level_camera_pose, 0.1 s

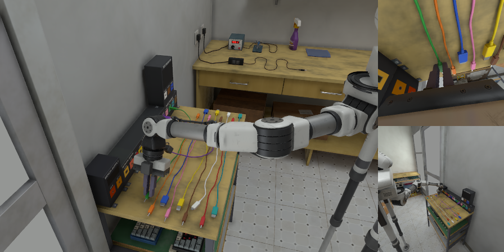R -144 694 645, -14 92 -37, 94 0 -35, 10. Base. Camera 721, -1 56 83, 100 2 0
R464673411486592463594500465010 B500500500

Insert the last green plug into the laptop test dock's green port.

R466664414485592464593500462000
